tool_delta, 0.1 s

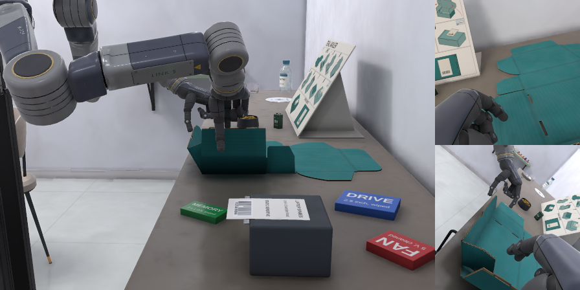R 7 231 948, 1 98 18, 6 -18 98, 96, tips 15 -12 123, 24 106 124, 6 106 125, -10 40 66, -22 39 60. L -38 287 1286, 13 88 -46, -99 11 -9, 49, tips 15 -3 124, 15 -90 126, 6 -43 74, -10 -40 66, -21 -39 60. Base. Camera 342, 0 26 97, 100 1 0

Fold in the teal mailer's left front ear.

R500500489t500500500i500500500m501500501r500500500l500500500 L500500500500500500500t500500500i500500500m500500501r500500500l500500500 B500500500
